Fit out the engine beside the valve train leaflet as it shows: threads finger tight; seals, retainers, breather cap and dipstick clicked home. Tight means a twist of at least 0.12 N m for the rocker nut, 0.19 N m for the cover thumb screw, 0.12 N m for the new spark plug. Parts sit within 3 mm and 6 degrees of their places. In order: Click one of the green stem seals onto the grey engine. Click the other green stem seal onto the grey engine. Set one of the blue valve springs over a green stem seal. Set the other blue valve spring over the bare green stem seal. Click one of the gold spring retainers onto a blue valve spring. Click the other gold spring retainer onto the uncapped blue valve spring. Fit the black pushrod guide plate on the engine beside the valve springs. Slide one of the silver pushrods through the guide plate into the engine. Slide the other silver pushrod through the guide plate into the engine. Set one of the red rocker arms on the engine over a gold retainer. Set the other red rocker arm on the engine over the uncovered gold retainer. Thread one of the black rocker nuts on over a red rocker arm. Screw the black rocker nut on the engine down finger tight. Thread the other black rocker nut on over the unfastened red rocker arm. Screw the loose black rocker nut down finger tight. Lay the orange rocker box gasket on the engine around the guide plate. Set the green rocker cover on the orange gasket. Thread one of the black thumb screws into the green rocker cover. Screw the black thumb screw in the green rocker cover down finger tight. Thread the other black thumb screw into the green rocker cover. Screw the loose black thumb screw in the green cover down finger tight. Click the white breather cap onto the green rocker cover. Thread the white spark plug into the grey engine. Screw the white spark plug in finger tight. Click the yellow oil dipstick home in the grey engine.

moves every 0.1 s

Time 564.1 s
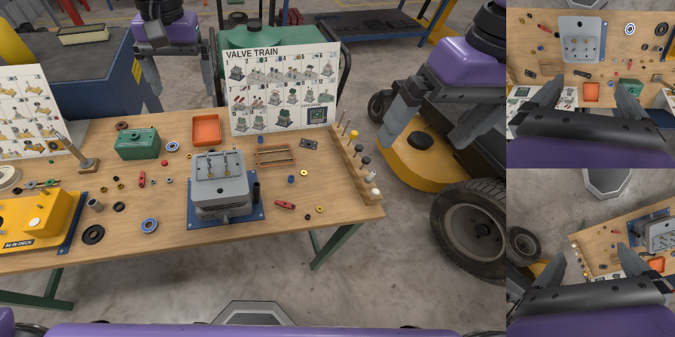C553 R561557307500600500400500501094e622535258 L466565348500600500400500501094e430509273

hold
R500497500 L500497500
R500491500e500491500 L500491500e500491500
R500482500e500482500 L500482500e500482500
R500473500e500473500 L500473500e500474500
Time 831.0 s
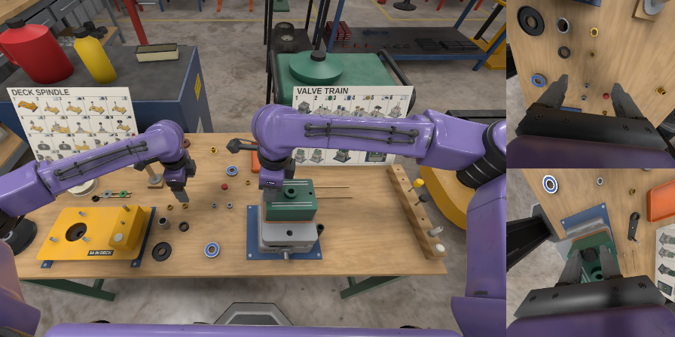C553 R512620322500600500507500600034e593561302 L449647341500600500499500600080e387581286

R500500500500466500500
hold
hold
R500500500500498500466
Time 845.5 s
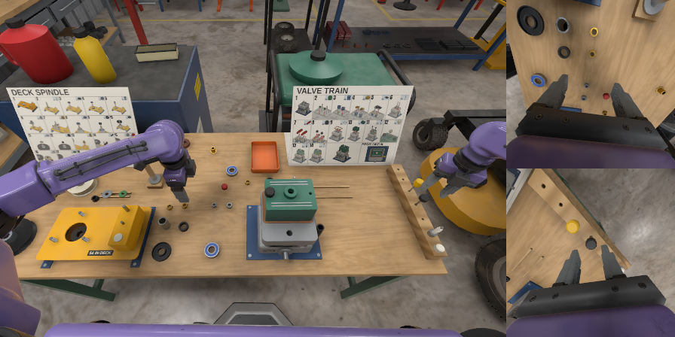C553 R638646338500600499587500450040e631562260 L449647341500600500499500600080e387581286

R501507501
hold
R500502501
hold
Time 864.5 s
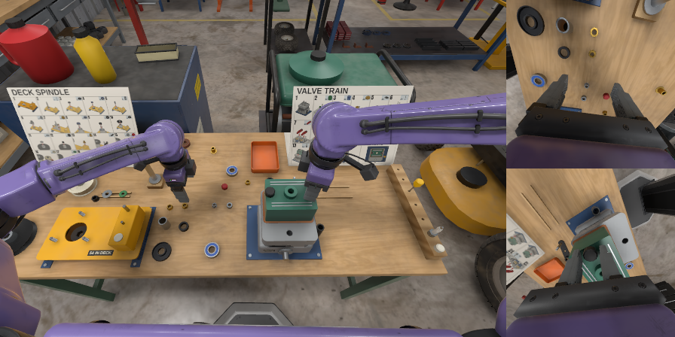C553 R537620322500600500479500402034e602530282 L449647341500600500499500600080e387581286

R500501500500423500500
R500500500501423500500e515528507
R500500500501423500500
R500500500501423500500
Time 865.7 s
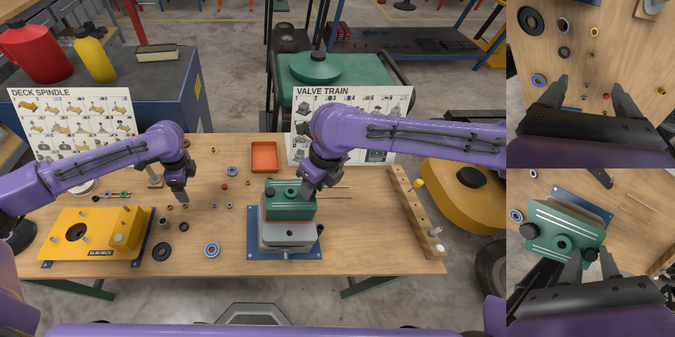C553 R537620322500600500575500566034e612553286 L449647341500600500499500600080e387581286

R500500500500424500500
R500500500500434500500
R500500500500448500500
R500500500500466500500
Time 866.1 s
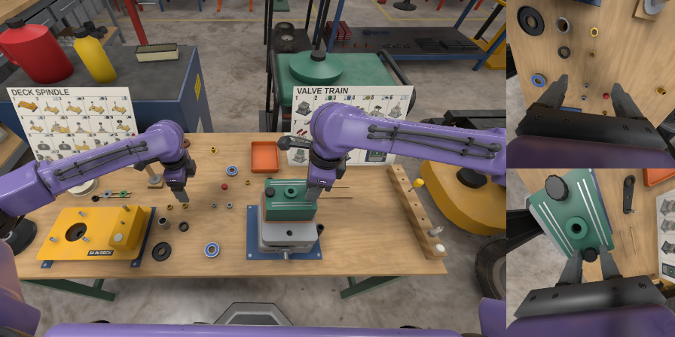C553 R537620323500600500515500599034e613558287 L449647341500600500499500600080e387581286

hold
hold
R500500500500498500466
hold
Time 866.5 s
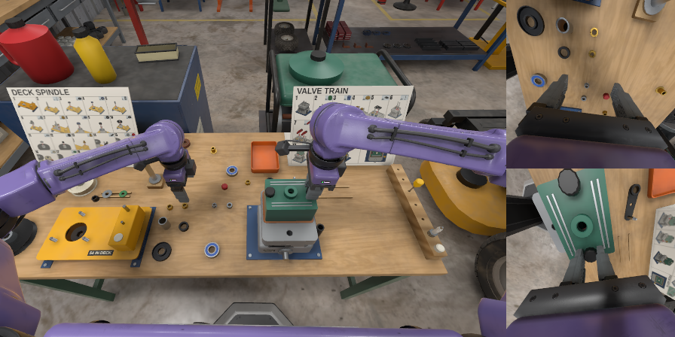C553 R537620322500600500505500600024e613559287 L449647341500600500499500600080e387581286

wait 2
R500500500500502500500
R500500500500508500500
R500501500500518500500
R500501500500537500500e498494500
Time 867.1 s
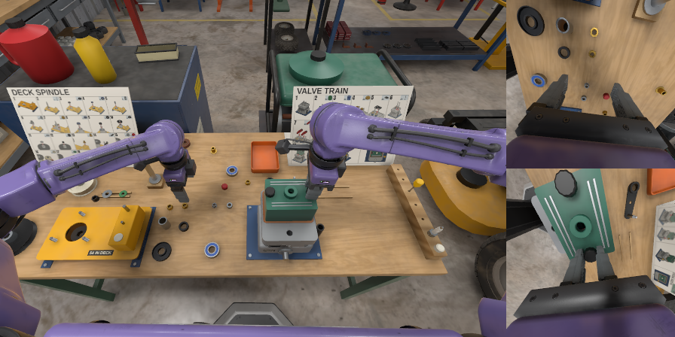C553 R537620322500600500512500599024e613558287 L449647341500600500499500600080e387581286

R500501500500555500500
R500501500500568500500
R500501500500574500500e498483497
R500501500500576500500
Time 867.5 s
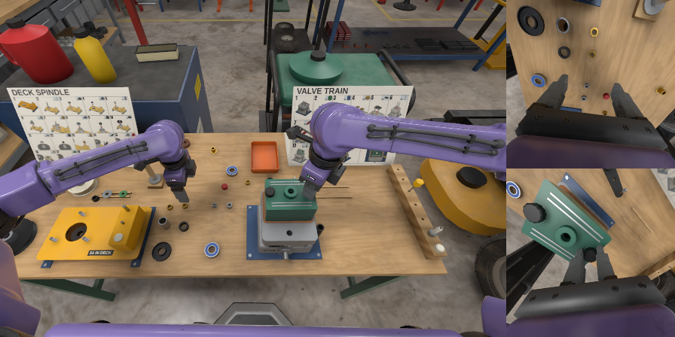C553 R537620323500600500569500572024e612554287 L449647341500600500499500600080e387581286

R500501500500577500500
R500501500500578500500e495481497
R500501500500578500500
R500501500500578500500
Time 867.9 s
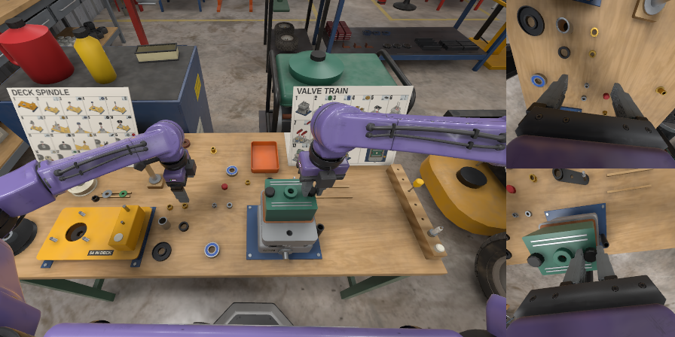C553 R537620323500600500600500497024e611548286 L449647341500600500499500600080e387581286

R499501500500577500500e492478496
R499501500500577500500
R499501500500577500500e490478496
R499501500500578500500
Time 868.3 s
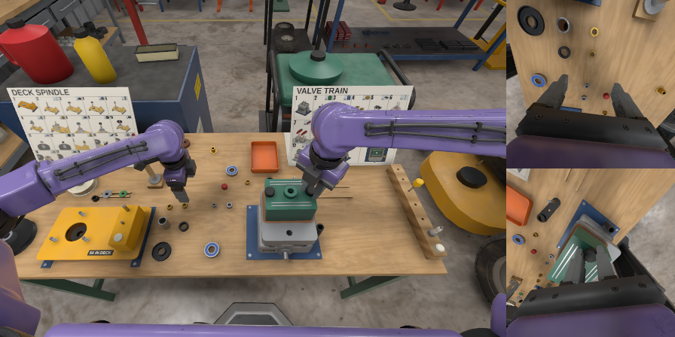C553 R537620323500600500565500424024e608540284 L449647341500600500499500600080e387581286

R499500500500578500500
R499500500500578500500e485474494
R499500500500577500500
R499500500500577500500
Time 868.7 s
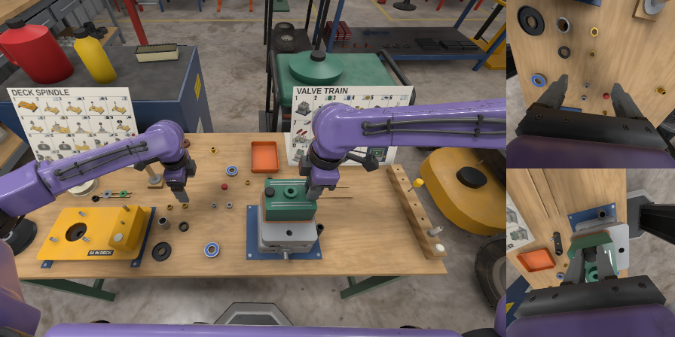C553 R537620323500600500487500401024e603532283 L449647341500600500499500600080e387581286

R499500500500577500500e478472492
R499500500500578500500
R499500500500578500500e474473491
R499500501500578500500
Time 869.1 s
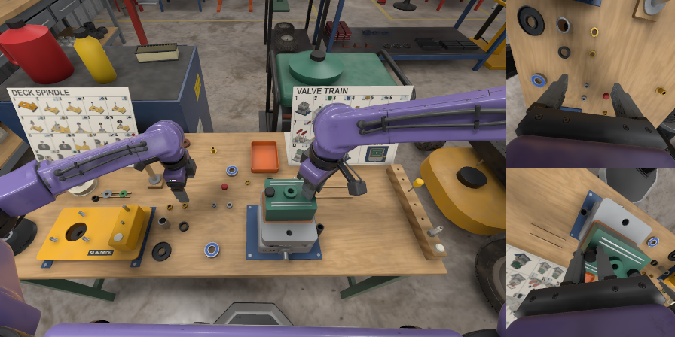C553 R537620322500600500418500443024e596523280 L449647341500600500499500600080e387581286

R499500501500577500500
R499500501500577500500e464473488
R499500501500573500500
R499500501500554500500
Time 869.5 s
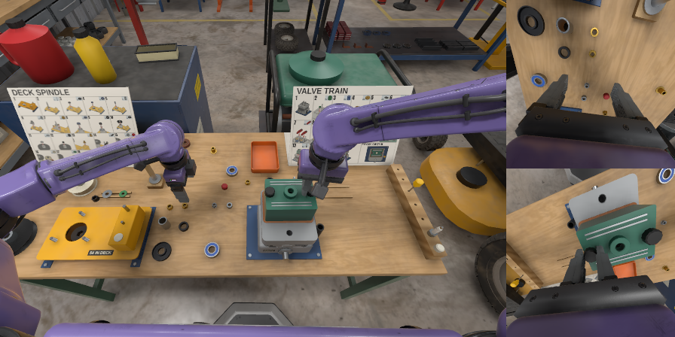C553 R537620322500600500403500523024e586515276 L449647341500600500499500600080e387581286

R499500501500532500500
hold
hold
hold
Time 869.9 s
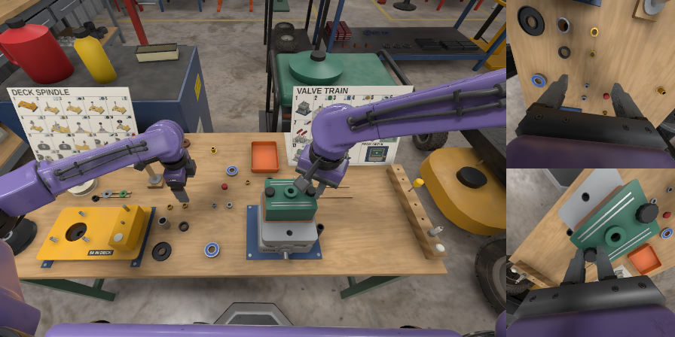C553 R537620322500600500413500549024e581512275 L449647341500600500499500600080e387581286

hold
R500500501500499500510
hold
hold
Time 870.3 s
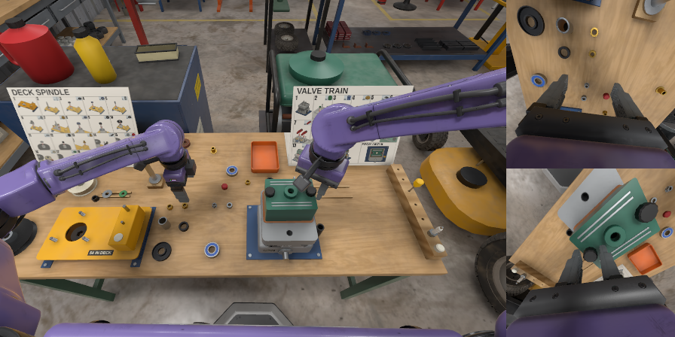C553 R537620323500600500413500549034e581512274 L449647341500600500499500600080e387581286

hold
R500500499500496500500
R500500499500476500500e514508505
R500500499500454500500
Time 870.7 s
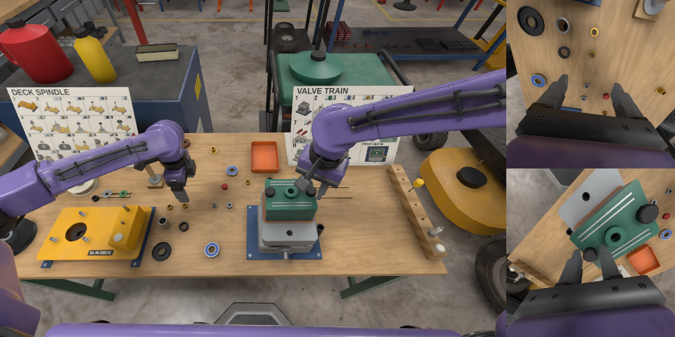C553 R537620323500600500410500544034e582513275 L449647341500600500499500600080e387581286

R500500500500436500500e534523512
R500500501500427500500
R501500501500424500500
R501500500500423500500e532530511
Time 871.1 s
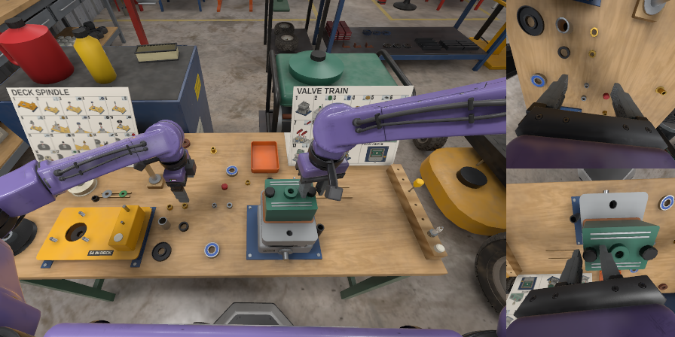C553 R537620322500600500404500473034e592520278 L449647341500600500499500600080e387581286

R500500500501423500500
R500500500500423500500e528531510
R500500500500423500500
R500500500500423500500
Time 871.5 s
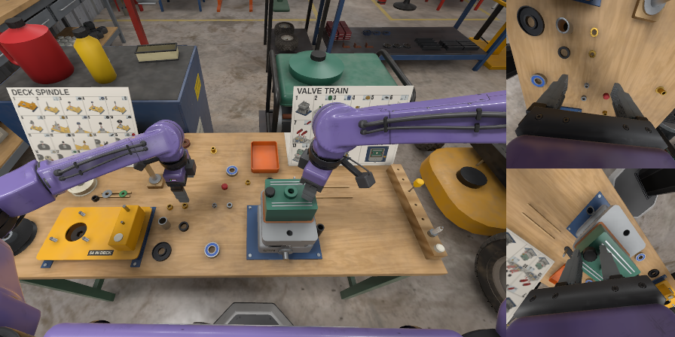C553 R537620322500600500456500410034e601529282 L449647341500600500499500600080e387581286

R500500500500423500500e519529507
R500500500500423500500
R500500500500423500500
R501500501500423500500e514526505
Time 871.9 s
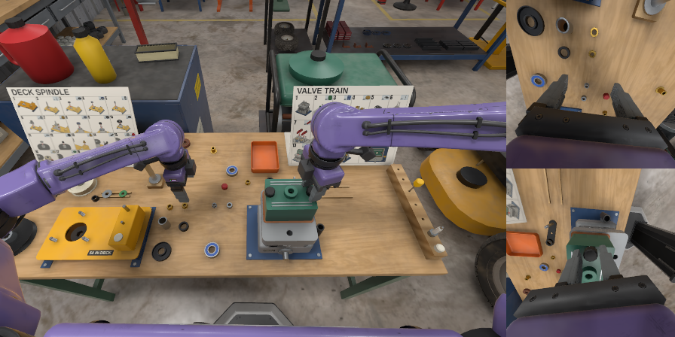C553 R537620322500600500537500407034e606538284 L449647341500600500499500600080e387581286

R501500500500423500500
R500500500500423501500
R500500500500423501500e510524504
R500500500500423500500
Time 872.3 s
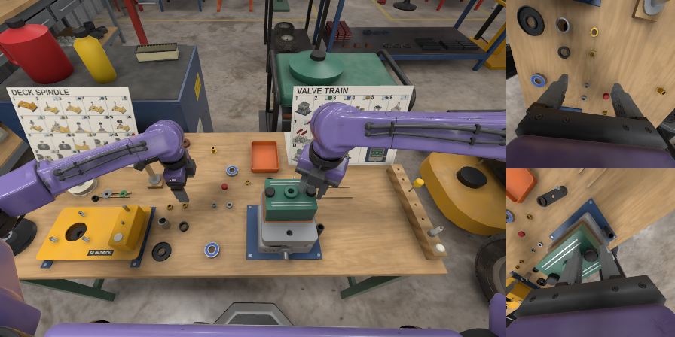C553 R537620322500600500594500465034e610545285 L449647341500600500499500600080e387581286

R500501500501423500500
R500501500501423500500e507522503
R500500500500423500500
R500500500500422500500
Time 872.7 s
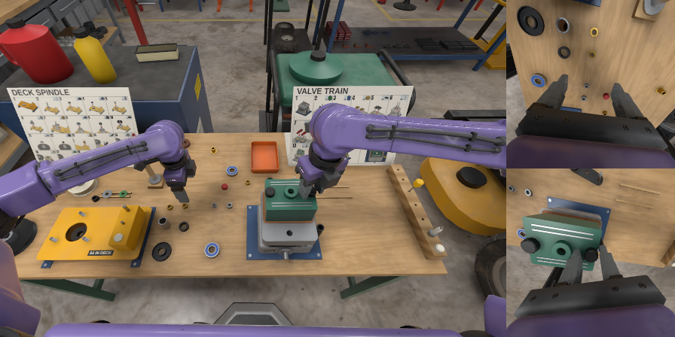C553 R537620322500600500589500546034e612552286 L449647341500600500499500600080e387581286

R500500500500422500500e505521502
R500500500500424500500
R500500500500434500500
R500500500500448500500
